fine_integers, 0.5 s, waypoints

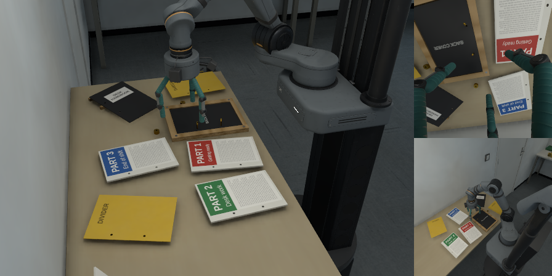R 478 3 94, -4 0 -100, -51 86 2, 128. Base. Camera 685 1141 814, -19 -79 -58, -97 23 0
47839,260,9392,8276,-29926,-184,12799,0,0,0

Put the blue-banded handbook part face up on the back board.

57310,6014,9623,-3311,-31598,-5869,12798,1,1,0
